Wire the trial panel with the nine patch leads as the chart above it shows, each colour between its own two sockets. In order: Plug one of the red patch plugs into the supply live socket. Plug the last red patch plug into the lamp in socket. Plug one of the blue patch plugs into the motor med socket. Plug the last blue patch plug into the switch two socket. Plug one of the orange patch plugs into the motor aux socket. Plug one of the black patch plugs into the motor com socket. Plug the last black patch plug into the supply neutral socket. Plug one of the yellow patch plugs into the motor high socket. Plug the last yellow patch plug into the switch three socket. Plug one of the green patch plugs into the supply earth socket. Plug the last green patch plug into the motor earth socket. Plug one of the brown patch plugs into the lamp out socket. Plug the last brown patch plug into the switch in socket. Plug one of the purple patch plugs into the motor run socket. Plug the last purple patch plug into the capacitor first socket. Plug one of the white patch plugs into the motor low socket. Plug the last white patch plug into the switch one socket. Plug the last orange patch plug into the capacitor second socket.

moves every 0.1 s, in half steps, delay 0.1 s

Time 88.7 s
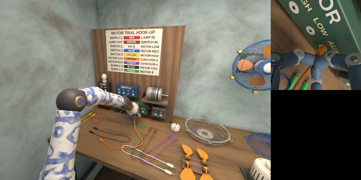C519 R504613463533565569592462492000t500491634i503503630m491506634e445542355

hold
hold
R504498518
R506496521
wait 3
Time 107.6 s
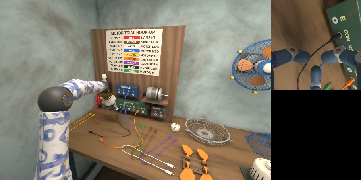C519 R458603458509585553591472529021t500481633i516509633m484509633e436538347

R464490431474442502500
R464496433477440499500
R462502432482436498500
R461508434484436497500
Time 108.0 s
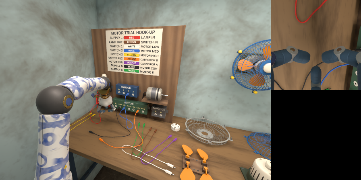C519 R450601445492592539574479564022t500481632i516510633m484510633e441536340

R461514434489438496500
R461522434494438498500
R464530439497440501500
R466536446499446504500
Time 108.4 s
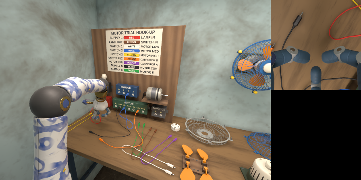C519 R441605428478594525531483593022t500481632i516510633m484510633e442534334

R468540457501456504500
R471546467502464505500
R479546482502476505500
R486540493501488504500
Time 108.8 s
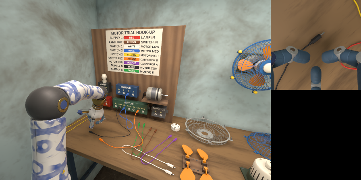C519 R434613420469593518504482598022t500481632i516510633m484510633e443533330

R492524497
hold
hold
hold
R499506502502498505500
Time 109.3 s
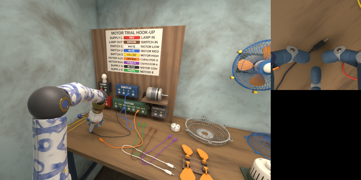C519 R432619419467593517499482598022t500481632i516510633m484510633e443533332

R499516504506498513500
R497524508509500518500
R495530509511500518500
R492536510511498518500
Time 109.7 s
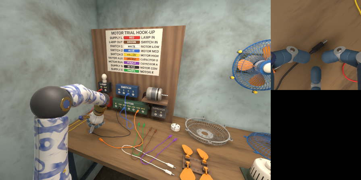C519 R432621420461590519499479598022t500481632i516510633m484510633e443534333

R492538510509498516500
R494534506505500510500
R495528502502500505500
R496520501
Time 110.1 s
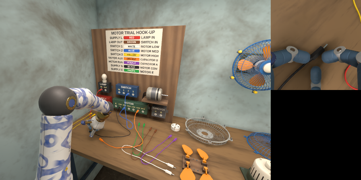C519 R430629422450583525502472596022t500481632i516510633m484510633e445535338

R497514501
Rt500503501i497498500m503498500
Rt500505501i495497500m504497500
hold
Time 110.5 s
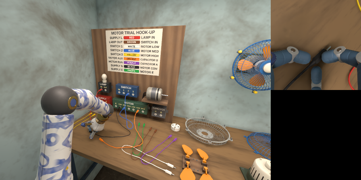C519 R430631422449583525502472596021t500482632i516509633m484510633e445535340

Rt500504501i495497500m504496500
Rt500504501i495497500m504497500
Ri499500500m504497500
Rt500505500m499500500
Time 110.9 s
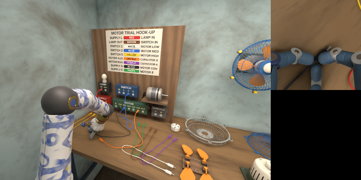C519 R430631422449583525502472596010t500488633i512506633m489507633e445536340

Rt500501499i497499499m502498498
Rt500503497i494497497m504496496
Rm505495496
Ri494497497m505496496
R499502502t500504497m506496496
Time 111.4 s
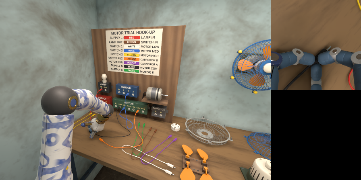C519 R430632422449582525502472596008t500489633i511506632m489507633e445536340

R497500501
R498494499
R500488500t500505496i498499500m506495495
R500480500t500504497i501500502m505496496
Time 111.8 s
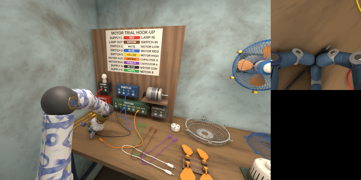C519 R429631422449582525502472596006t500489633i508504630m490507633e445535339

R500472500m504496496
R500464500i498499499
R500462500
R500474500
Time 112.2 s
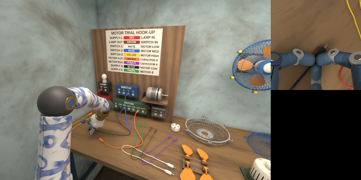C519 R429624422449582525502472596004t500490632i509504631m491506632e445535337

hold
hold
hold
R499480502500502500500t500504497i497498498m505496496
R498460506499506497500i496498498
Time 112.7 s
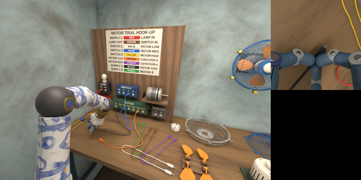C519 R429622422449582525502472596004t500490632i508504631m491506632e444534335

R495450513498514495500m506496496
R492450523496522494500
R489452532496530494500
R486456540496536494500
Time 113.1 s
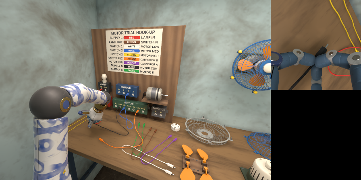C519 R429614425453584527508473596002t500490632i506503630m491506632e443533331

R486464546496542494500
R484472552497548497500
R483478556501552498500t500505498
R483484557502552501500t500505497i497498498m506495495
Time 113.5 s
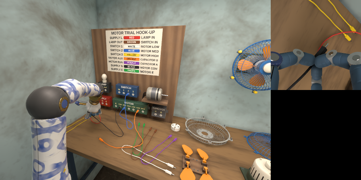C519 R426605435468587537538476590002t500490632i506503630m492506632e441533332

R483490556506552502500t500506497i496498498m507494495
R485496556508550503500t500506496i495497497m508494494
R485500556511550504500
R487506557512548502500e464512526
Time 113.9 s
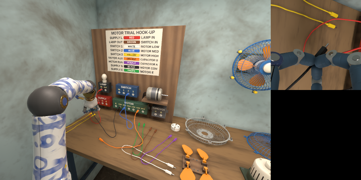C519 R423603448483586548568475569001t500491633i505503630m492507633e438535337

R488510555515546501500
R489514556517544499500
R493518559520542498500
R494522561522540499500
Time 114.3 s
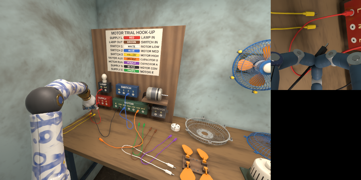C519 R420605460501581559587470539001t500491633i505503630m492507633e430538344

R497524564522538497500
R501526566521534494500
R504526563517524493500
R510524556513518494500
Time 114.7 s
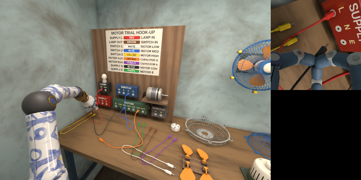C519 R420609474520571567593465510001t500491633i505503630m492507633e416546353

R514522547508510496500
R513518536504506499500
R510508520i497498498m507494494
R504502506t500505497i498499499m506495495
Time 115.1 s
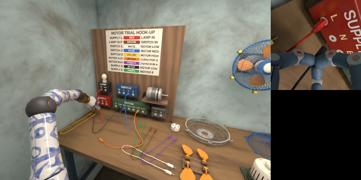C519 R422614485527567569593463499001t500491633i505503630m492507633e410554362

hold
hold
hold
hold
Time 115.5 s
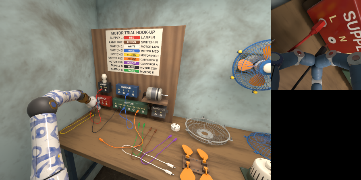C519 R422614485528566570593463499001t500491633i505503630m492507633e410555362

hold
hold
hold
hold
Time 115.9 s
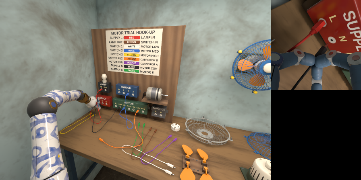C519 R422614485528566570593463499001t500491633i505503630m492507633e410555362

hold
R502498505498504499500
R504498508494506500500
R505498510492508504500
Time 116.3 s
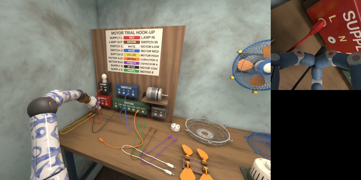C519 R422614485528566569593463499001t500491633i505503630m492507633e410555363

R506496508492508504500
R504500508
R504500508
R504498508
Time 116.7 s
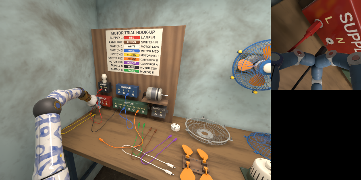C519 R423614487531571564593464495001t500491633i505503630m492507633e411558367

R503498510
R503500510
R506500508
R504500508
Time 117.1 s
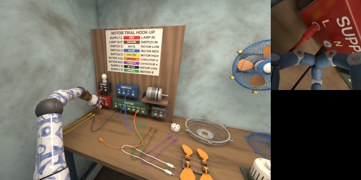C519 R424614489530571564593464496001t500491633i505503630m492507633e412559369

R502500507
Rt500506497i496498498m507494495
R501498503t500506496i496497497m508494494
Rt500507496i495497497
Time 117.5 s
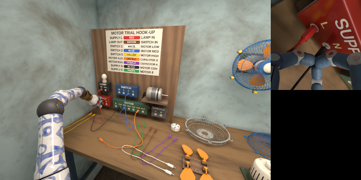C519 R424614490530571564593464496001t500491633i505503630m492507633e412560369

R501500503m509493493
Rt500509494i492495495m511492491
Rt500515488i485491486m519487481
R503502503t500522481i478487475m526483470
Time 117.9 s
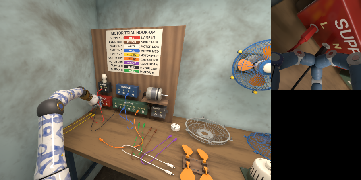C519 R425614490530571564593464496001t500491633i505503630m492507633e412560370

Rt500522480i478487475m527483469
R504500508
R505500510t500522480m527482468
R505500510
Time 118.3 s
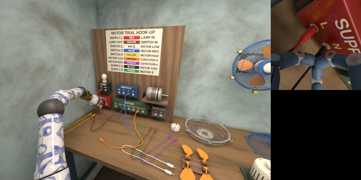C519 R425614491530571564593464496000t500491633i504503629m492507633e413560370

R507500511
R506500513
R506500513
R506500513
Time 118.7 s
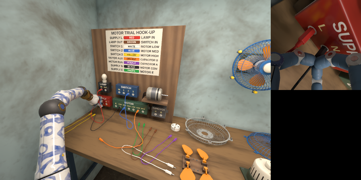C519 R425614492530571564593464496000t500491633i504503629m492507633e413561371

hold
R506502513
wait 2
R504502508t500520483i481488480m525483472
R502502501t500510491i491494491m515489485
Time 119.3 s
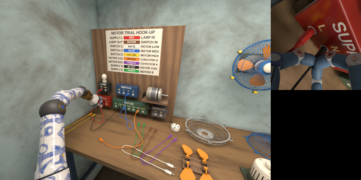C519 R425614492530571564593464496000t500491633i504503629m492507633e413562371

R501502498t500498498i504501501m501498496
Rt500493500i510505503m495501499
R501500498t500493500i511506504
R498494495t500493501i507504503m494502501
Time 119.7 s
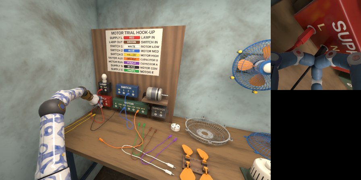C519 R426614492530571564593464495003t500489631i507504630m492506631e413561371

R493484483500498500500t500495501i504502502m497501501
R488474468499492502500
R479466455497484501500
R477466444496476501500t500498500i503502500m497502500
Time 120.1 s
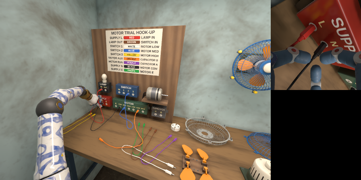C519 R424611488528571565593464498017t500482633i514508632m486508633e413557367

R472470433493464502500t500499500
R466474425490452503500
R463480422489446502500
R463486422489442501500
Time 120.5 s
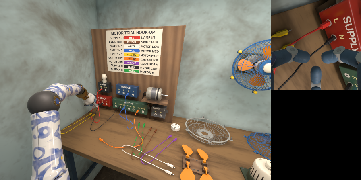C519 R417605474511573567591466523022t500481633i516509632m484509633e421544353

R464492426489442501500
R464496431490442499500
R465502435490442499500
R464506433488440498500
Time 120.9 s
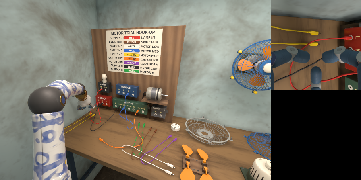C519 R409603459484578561573468560022t500481633i517510632m483510633e434537342

R464512433489440496500
R462516432489438494500
R462520432491436495500
R461524434491436495500
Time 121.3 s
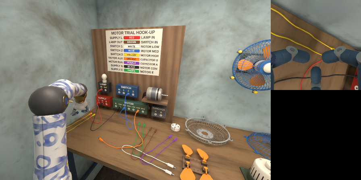C519 R400605443464582544539470587022t500481633i517510632m483510633e438535337

R459532435492438493500
R458538437492438491500
R462542443494442492500
R465544448494448494500
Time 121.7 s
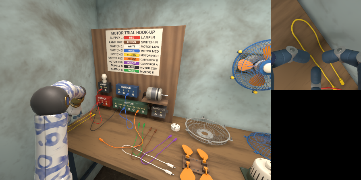C519 R391612429454586521495474596022t500481633i517510632m483510633e439535339

R467546455496458494500
R470544464498466495500
R475540479499476496500
R480534489499484497500
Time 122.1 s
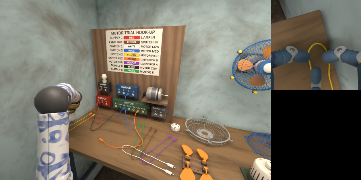C519 R384622418454589504463477590022t500481633i517510632m483510633e437537343

R489520494
R496506499
hold
hold
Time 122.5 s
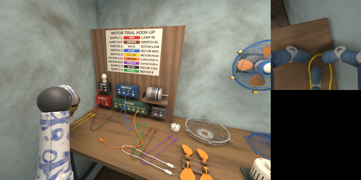C519 R382626416455589500456478587022t500481633i517510632m483510633e437538346

R493514508t500503500i498499500m502498500
R487528514t500504498i496498498m504498498
R485530512t500502500i498499500m502499500
R492522504t500503499i496498498m504498498
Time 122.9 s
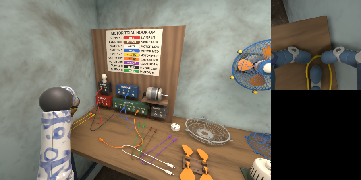C519 R380629418455589500456478587019t500483632i515509632m485509632e436539349

R496516501t500506497i493496495m507496495
R498512499t500499501i500500501m500500501
R499512502
Rt500499503i501501503m499501503
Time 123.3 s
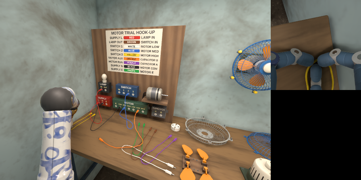C519 R379632418455589500457478587009t500487630i511506630m490506630e435540351

Rt500502502i497498501m502499502
Rt500503502
Rt500503502i496497500m502498501
Rt500503502i496498500m502497501
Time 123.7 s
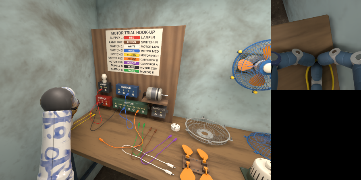C519 R379632418455589500457478587005t500490631i510506632m492506631e435540351

Rt500503502i496498500m502497501
R497510501t500503501i496498500m502497501
Rt500503501i495497500m503497501
Rt500504501
Ri494496499m503496501
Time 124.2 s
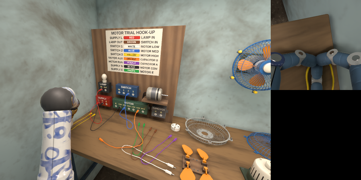C519 R379633419455589500457478587000t500493632i507504634m494505632e435540351

Rt500502499i495497496m503497498
Rt500507495i487492489m510492492
Rt500512490i481489482m516489485
Rt500514490i481489481m518488484
hold
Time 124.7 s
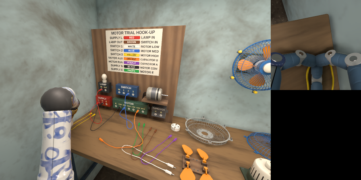C519 R380632419455589501457477587000t500494632i504503633m494505633e435540350

hold
R495510490500496500500
R493508478500494500500
R493508464497490501500
R500508458497486501500
R511508455498480499500
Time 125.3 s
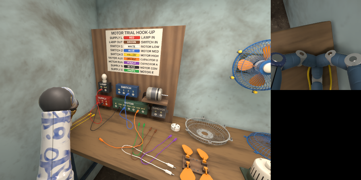C519 R379632415455589499453477585000t500495632i504503633m494506633e436539348

R524508455498478499500
R541508455498474499500
R555508456498472499500
R567508457498470499500
